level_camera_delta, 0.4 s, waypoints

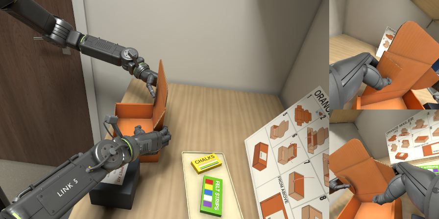R -4 451 500, 2 37 93, 100 0 -2, 60, tips 13 3 105, 18 75 105, 3 75 105, -10 76 102, -23 75 92. L 13 449 673, 12 37 -92, -99 0 -13, 3, tips 13 -22 104, 18 -38 104, 4 -38 104, -10 -38 101, -23 -43 91. Base. Camera 1442, 4 60 80, 100 -7 0

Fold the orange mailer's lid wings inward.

R518500449500487500465t500517498i500489500m500493500r500495500l499498500 L501501510500500500498t501470487i498514493m502516488r500502499l500500500 B500500500
